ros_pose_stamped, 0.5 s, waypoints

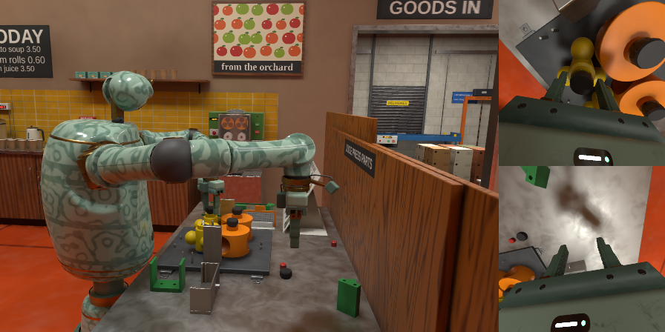R 521 -405 1100, 0 -1 -100, -25 -97 1, 54. L 358 163 1009, 0 1 -100, 56 -83 -1, 53. Base. Camera 266 -1201 1418, 17 97 -17, 98 -17 2
right_pose: {position: {x: 0.5207, y: -0.4045, z: 1.0998}, orientation: {x: 0.992, y: -0.128, z: 0.000, w: 0.005}}
right_gripper: {position: 0.0542}
left_pose: {position: {x: 0.3578, y: 0.1630, z: 1.0089}, orientation: {x: -0.955, y: -0.295, z: 0.001, w: 0.004}}
left_gripper: {position: 0.0534}
base: {forward: 0.0000, left: 0.0000, turn_left: 0.000}

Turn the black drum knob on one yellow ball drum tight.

right_pose: {position: {x: 0.5207, y: -0.4046, z: 1.0998}, orientation: {x: 0.992, y: -0.128, z: 0.000, w: 0.005}}
left_pose: {position: {x: 0.3576, y: 0.1626, z: 1.0087}, orientation: {x: -0.691, y: -0.723, z: -0.001, w: 0.004}}
